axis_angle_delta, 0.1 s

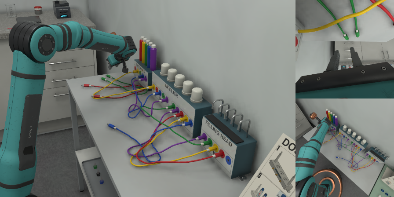R 576 630 86, -14 71 -69, -94 -32 -14, 32. Camera 240 -906 710, 29 84 -46, 95 -32 2

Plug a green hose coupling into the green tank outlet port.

position: -0.2 0.4 -0.2; rotation: 0.15 0.11 0.98 1.2
